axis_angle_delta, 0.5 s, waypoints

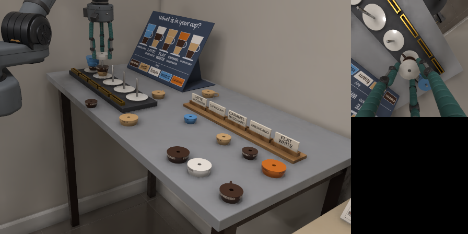R 553 306 115, 0 1 -100, -100 -6 0, 55. Base. Camera -18 -987 444, 55 74 -39, 81 -58 5

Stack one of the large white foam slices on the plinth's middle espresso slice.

position: 0.0 0.0 -3.2; gripper: 4.6
base: 0.0 0.0 0.0
